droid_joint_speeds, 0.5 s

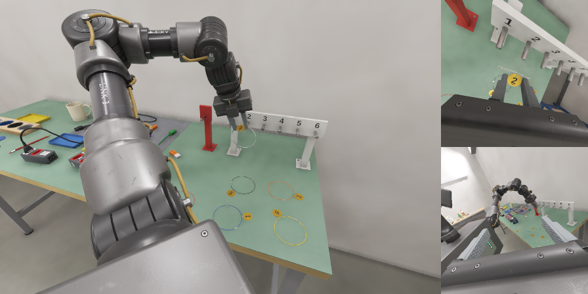R joints 77 31 -25 110 -59 38 -77, 418 -66 421, -28 96 -7, 95 27 -13, 110. L joints 10 118 0 118 -67 14 -1, 409 562 207, 38 8 -92, 78 -57 27, 29. Torso joints 647. Camera 90 79 509, 37 74 -56, 89 -45 0

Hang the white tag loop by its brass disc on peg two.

[0.00, 0.00, 0.00, 0.00, 0.00, 0.00, 0.00, 0.00, -0.08, -0.10, -0.04, -0.44, 0.07, 0.27, -0.36, 0.76, 0.000]
